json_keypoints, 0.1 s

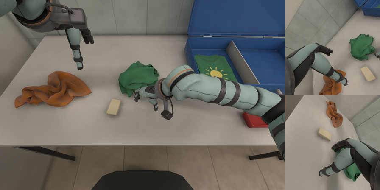R 425 -15 70, 0 0 -100, 52 85 -1, 72, tips 13 -3 105, 18 81 106, 3 82 105. L 452 146 290, 0 0 -100, -100 0 0, 81, tips 13 10 103, 18 -89 104, 3 -90 105. Base. Head 0 44. Camera 185 0 495, 55 0 -84, 0 -100 0
{"right": {"points": [425.0, -14.5, 189.9, 400.7, -54.0, 70.2, 448.6, 24.0, 69.7], "thumb": [12.6, -2.7, 104.8], "index": [17.9, 81.3, 105.6], "middle": [3.4, 81.6, 105.5]}, "left": {"points": [452.7, 145.4, 410.3, 402.1, 145.7, 290.4, 502.6, 145.8, 290.2], "thumb": [12.8, 10.4, 103.3], "index": [17.8, -89.1, 104.3], "middle": [3.4, -89.6, 105.2]}, "base": [0.0, 0.0, 0.000], "head": [-0.002, 0.769]}

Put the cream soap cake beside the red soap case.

{"right": {"points": [430.3, 22.8, 187.4, 409.4, -18.5, 67.6, 450.2, 63.1, 67.1], "thumb": [12.9, -2.7, 105.2], "index": [17.9, 81.2, 105.6], "middle": [3.4, 81.8, 105.5]}, "left": {"points": [452.8, 145.7, 410.2, 402.1, 145.9, 290.4, 502.7, 146.0, 290.0]}, "base": [-0.1, 0.1, 0.000]}
